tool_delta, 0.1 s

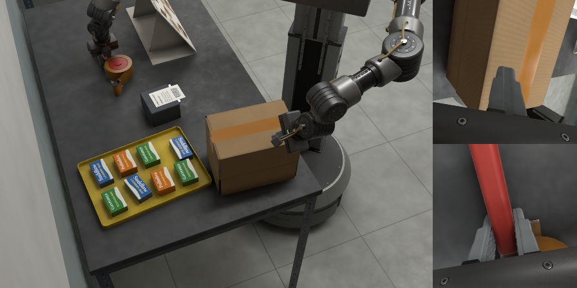R -478 1378 1602, -11 98 17, 85 1 52, 22. L 156 1158 991, -40 79 47, -22 -58 79, 0. Base. Camera 1397, -1 77 64, 100 2 0

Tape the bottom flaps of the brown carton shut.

R500501498500500500478 L500500500 B500500500
